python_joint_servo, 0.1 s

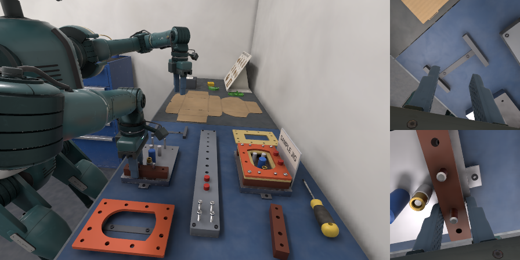R joints 91 31 -105 122 -98 77 -87, 335 -78 834, 1 0 -100, 0 -100 0, 31. L joints 100 64 -89 113 -82 98 -93, 407 287 977, 0 0 -100, 61 -79 0, 40. Torso joints 339. Base. Camera 522 -551 1202, -5 90 -43, 100 7 4
right.servo_j([1.580, 0.536, -1.837, 2.134, -1.712, 1.344, -1.526])
right.gripper.move(0.031)
left.servo_j([1.750, 1.123, -1.550, 1.976, -1.426, 1.706, -1.622])
left.gripper.move(0.040)
torso.move(0.339)
base.move(0.000, 0.000, 0.000)

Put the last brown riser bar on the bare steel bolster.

right.servo_j([1.590, 0.539, -1.827, 2.140, -1.697, 1.353, -1.527])
right.gripper.move(0.041)
